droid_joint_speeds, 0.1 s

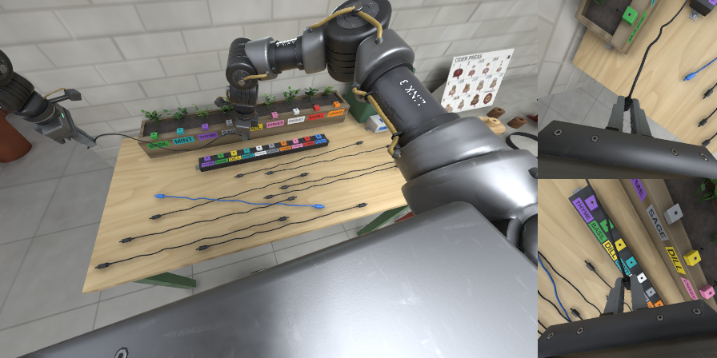R joints 102 9 -114 78 -64 4 -87, 639 -94 157, 23 4 -97, 90 -38 20, 12. L joints 104 30 -119 49 -68 22 -140, 707 406 213, 22 -6 -97, -93 -31 -19, 12. Torso joints 748. Base. Camera 117 -22 631, 53 -17 -83, -31 -95 0

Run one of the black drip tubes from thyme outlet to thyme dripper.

[-0.07, 0.12, 0.34, 0.12, 0.40, -0.44, 0.47, 1.00, -0.25, 0.44, 0.86, 1.06, 0.45, -0.64, 1.10, 1.00, 0.000, 0.000, 0.000, 0.00]
